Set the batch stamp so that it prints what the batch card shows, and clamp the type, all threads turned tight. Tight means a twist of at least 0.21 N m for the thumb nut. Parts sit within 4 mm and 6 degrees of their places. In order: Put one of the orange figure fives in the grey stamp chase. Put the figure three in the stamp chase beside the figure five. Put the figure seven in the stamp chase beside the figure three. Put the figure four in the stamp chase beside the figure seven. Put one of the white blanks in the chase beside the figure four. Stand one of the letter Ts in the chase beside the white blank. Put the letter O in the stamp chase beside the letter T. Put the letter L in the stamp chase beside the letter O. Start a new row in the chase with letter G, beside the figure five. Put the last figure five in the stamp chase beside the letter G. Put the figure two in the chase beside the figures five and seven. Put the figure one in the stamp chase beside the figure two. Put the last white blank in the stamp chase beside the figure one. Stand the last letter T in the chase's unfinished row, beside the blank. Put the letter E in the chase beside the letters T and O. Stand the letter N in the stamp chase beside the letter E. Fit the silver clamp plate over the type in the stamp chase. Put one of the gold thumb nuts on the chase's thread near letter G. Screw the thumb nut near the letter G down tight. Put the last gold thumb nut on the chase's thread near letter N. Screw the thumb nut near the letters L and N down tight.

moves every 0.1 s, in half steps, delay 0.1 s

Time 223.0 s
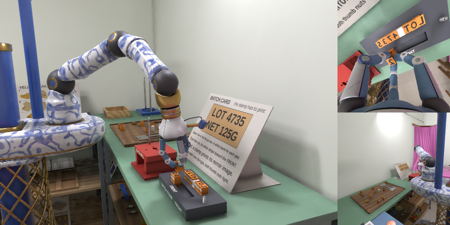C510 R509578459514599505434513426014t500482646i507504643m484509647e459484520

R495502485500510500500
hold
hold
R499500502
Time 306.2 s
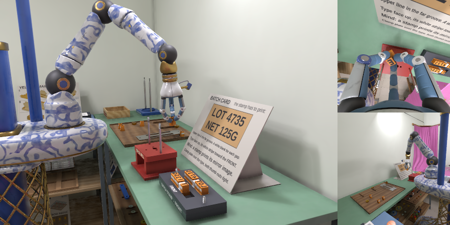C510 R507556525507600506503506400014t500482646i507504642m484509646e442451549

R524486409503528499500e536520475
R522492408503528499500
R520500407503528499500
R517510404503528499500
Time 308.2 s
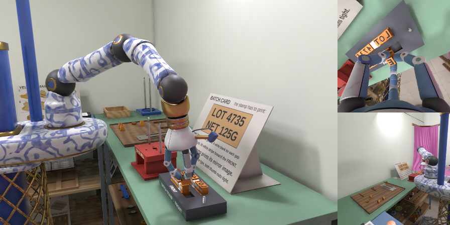C510 R513580440512599510428515432014t500482647i507504642m484509646e467489499

hold
R502504501499492497500
R504508499497484497500
R504514499494486498500e506508502
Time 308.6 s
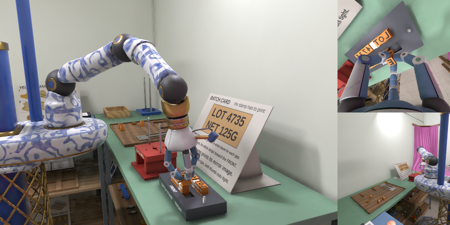C510 R513580440512599509429515431014t500482647i507504642m484509646e467489500

R503520499496490499500e506512502
R502524501e506516500
R502524501
R499520502
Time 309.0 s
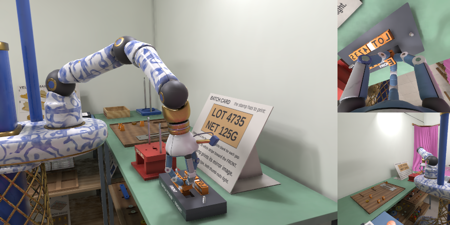C510 R514585440513599507435514425014t500482647i507504642m484509646e468492500

R499514502
R497506501
R496502499
R498504499498498506500
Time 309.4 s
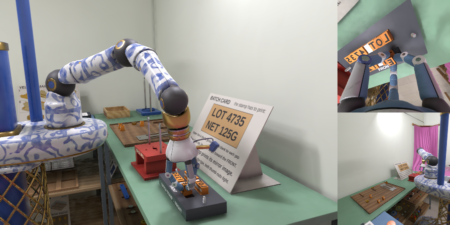C510 R514588440513599507435514425014t500482647i507504642m484509646e468493499

R503506503496498511500
R504508506495500513500
R502508505497500509500
R499508502
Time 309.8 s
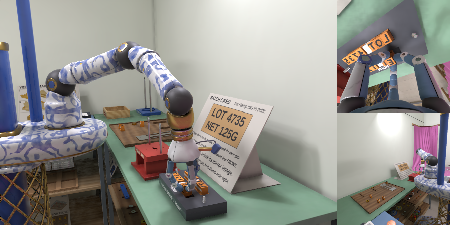C510 R514589441506600505435507425014t500482647i507504642m484509646e470496501

R500506500
hold
hold
hold
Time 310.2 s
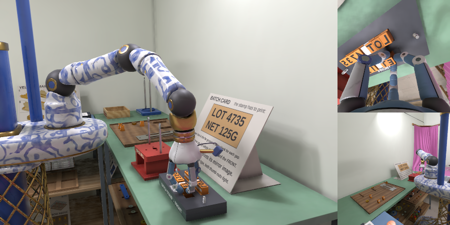C510 R514590441505600505435507424015t500482647i507504642m483509647e470497501

R500500500t500505498m504495498
Rt500499500m501500500
Ri501501500m499500500
Rt500498500i502501500m499500500
Rt500498500i503502501m498500500
Rt500497500i503502501m497501500
Rt500496499i507504502m495502499
Ri509505503m497502499
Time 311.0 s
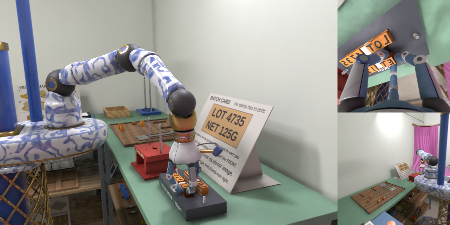C510 R514590441505600505435507424021t500478647i510505642m481510647e470497501

Ri508505503m499501500
Ri506504502
Ri504502502
Ri502502501
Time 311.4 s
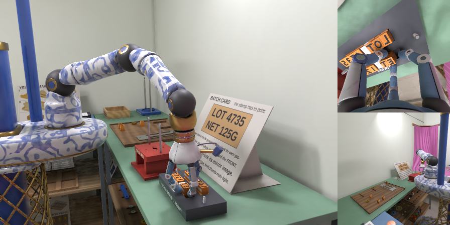C510 R514590441505600505435507424031t500475646i519510645m479512647e470497501

hold
Ri501501500
hold
R499490502
R499470502
R499456515500498500500i501500500m499501500
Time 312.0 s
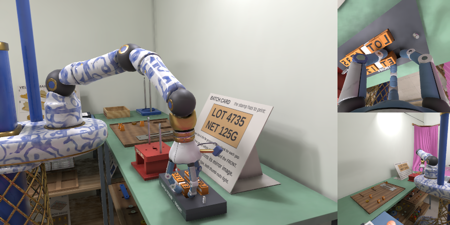C510 R514590441505600505435507424033t500475646i521512646m479512647e470496501

R501450539499492502500
R503446565497484501500
R501438587498478499500
R498434603500474500500
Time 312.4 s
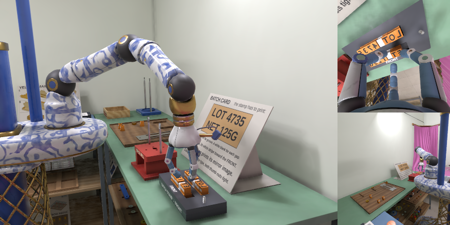C510 R514579448505600504439506421034t500475646i522512646m478513647e469487509

R496434607499472502500
R496434607499472504500e471436583
R495432606499474502500e464440579
R495434606499474502500
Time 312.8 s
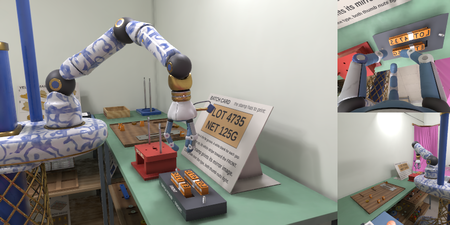C510 R514565471504600503456505410035t500475646i522512646m478513647e464470527

R492436607499472502500
R491446611499472502500
R489460615499472502500
R488480619499470502500
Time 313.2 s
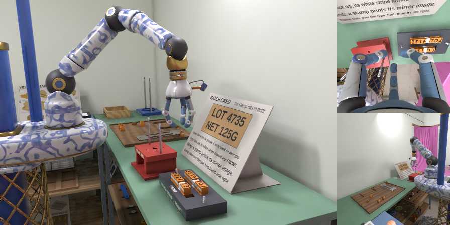C510 R512551497504600503478504403035t500475646i522512646m478513647e449455544

R486502620499468502500
R486516620499470502500
R486522620499470502500
R486524620499470502500
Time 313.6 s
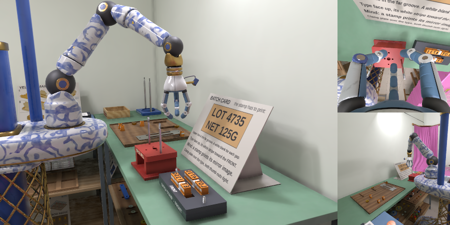C510 R509551520503600502497503400035t500475646i522512646m478513647e442452551

R487524621499470502500e477504547
R490524619499470502500
R493526618499470502500
R495526617500470500500
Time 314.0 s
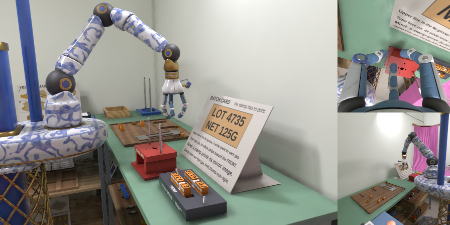C510 R506557549501600501523501403035t500475646i522512646m478513647e437453564

R500530616500470500500
R506536616500472500500
R512546612500472500500
R519550610500472500500
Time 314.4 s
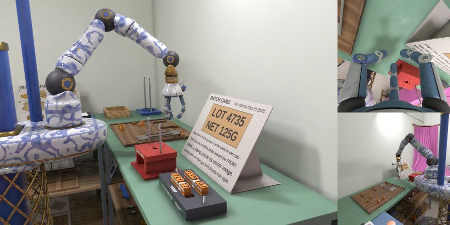C510 R506563572501600500541500409035t500475646i522512646m478513647e437457571

R524552608500472500500
R531554606502472501500
R536554604503474499500
R538550596501476498500
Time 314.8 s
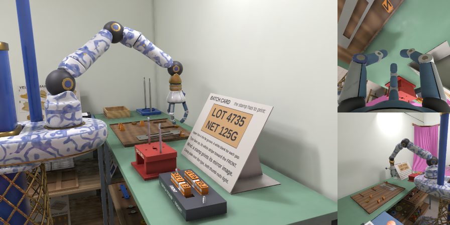C510 R511576598499600500562500421035t500475646i522512646m478513647e445474584

R536544585501478498500
R530536566503484499500
R523524544503490499500
R513512524503494499500
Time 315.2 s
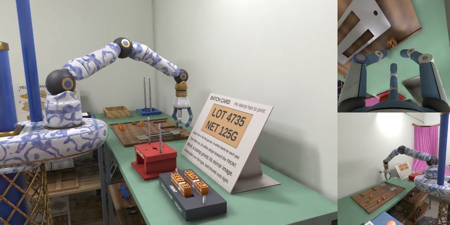C510 R518585615499600499572500431035t500475646i522512646m478513647e450489588

hold
R503500499
hold
hold
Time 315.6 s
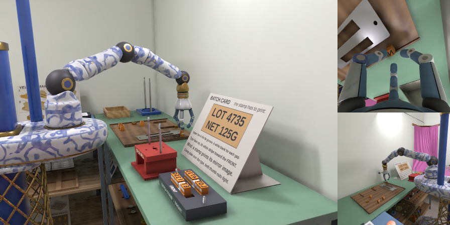C510 R519586617500600500574500432035t500475646i522512646m478513647e451490588

hold
R501516504
R500532506
R500538506
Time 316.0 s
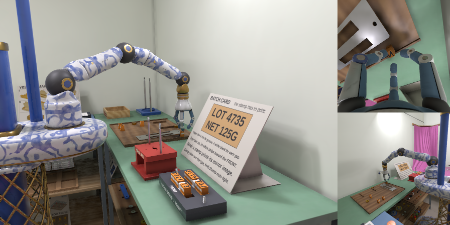C510 R519589618500600500573500432035t500475646i522512646m478513647e452492589

R499532502
R500518500
R500506500
hold
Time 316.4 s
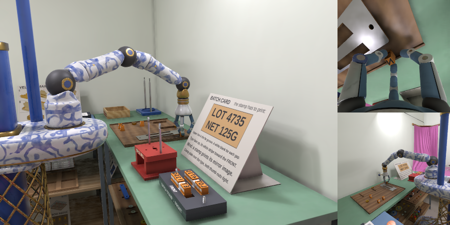C510 R519594618500600500573500432035t500475646i522512646m478513647e452495589

Rt500502500i498499500m503498500
Rt500507500i493496500m507496500
Rt500511500i490494500m511494500
Rt500511500i490494500m511494499
Rt500500499i499500499m502498498
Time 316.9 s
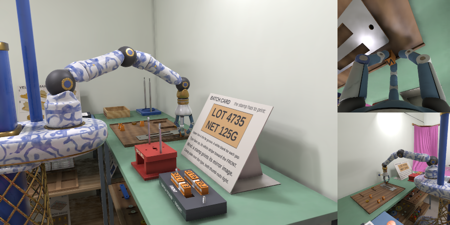C510 R519594618500600500573500432021t500482647i515509647m484511648e452495589

Rt500502497i498499497m505494495
Rt500505496i495498496m509491493
Rt500508496i494496496
Rt500509496i494497497
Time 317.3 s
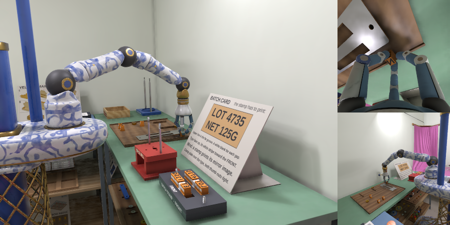C510 R519594618500600500573500432017t500481646i510506644m486510646e452495589

Rm507491496
Rt500508497i499499500m506490496
hold
hold
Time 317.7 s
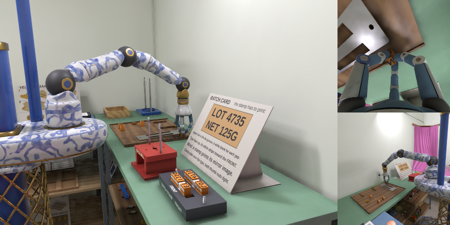C510 R519594618500600500573500432014t500481646i507504642m486511646e452495589

R500482500
R500462500
R499448497i499499499m505489496
R494444492e484464498
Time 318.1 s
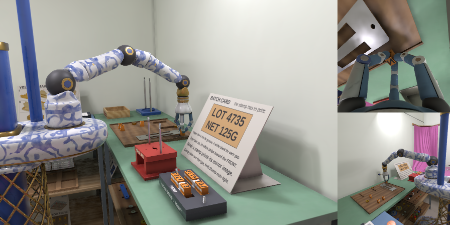C510 R519590619500600500573500432014t500481646i507504642m486510646e452492589

R480450474500506500500
R464460451500514500500
R461462431500518500500
R465462420500520500500
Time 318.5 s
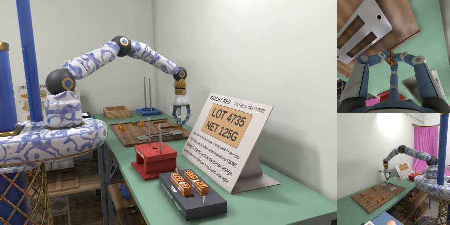C510 R514579611501600501569500427014t500481646i507504642m485510646e444477586

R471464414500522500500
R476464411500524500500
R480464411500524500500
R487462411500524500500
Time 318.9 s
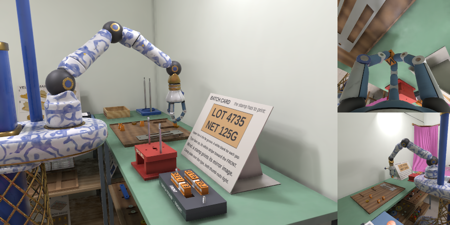C510 R508571592502600502556500417014t500481646i507504642m485510646e439463578

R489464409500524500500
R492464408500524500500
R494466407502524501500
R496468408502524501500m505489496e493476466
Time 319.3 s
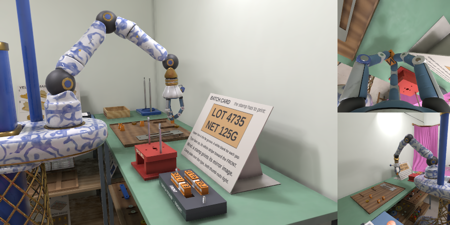C510 R506563573503600503540501408010t500484645i507504642m487507645e436455569

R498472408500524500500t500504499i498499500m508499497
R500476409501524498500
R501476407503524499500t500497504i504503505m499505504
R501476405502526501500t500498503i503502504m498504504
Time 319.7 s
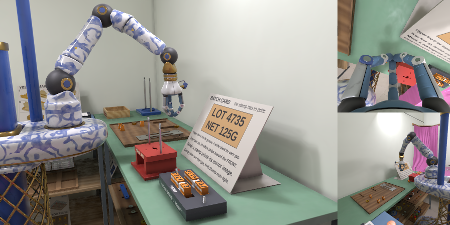C510 R506558555504600504525503403001t500490643i506503642m493502642e435452563

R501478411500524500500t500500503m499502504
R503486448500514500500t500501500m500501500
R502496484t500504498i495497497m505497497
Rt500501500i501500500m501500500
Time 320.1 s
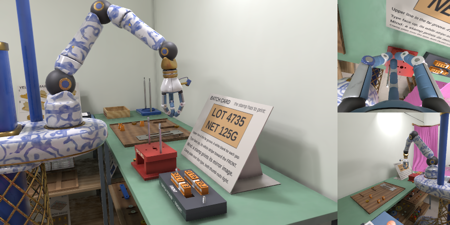C510 R506553538506600505509504401006t500488647i510506646m491505647e436449556

R499500502500500500500t500502499i498499499m503499499
R498500512500494500500t500498501i502502501m498501501
R498502529498486499500t500489501i509506501m490506501
R498506554498476499500t500482501i516509501m483510501
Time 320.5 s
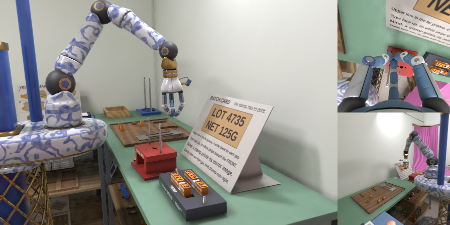C510 R506554539505600505511504401003t500490646i508505645m493504645e436449557

R497508575497466501500t500484500i515509501m484509501
R501510589496458501500t500490500
R506512598496454501500
R516510599497450501500i502501500
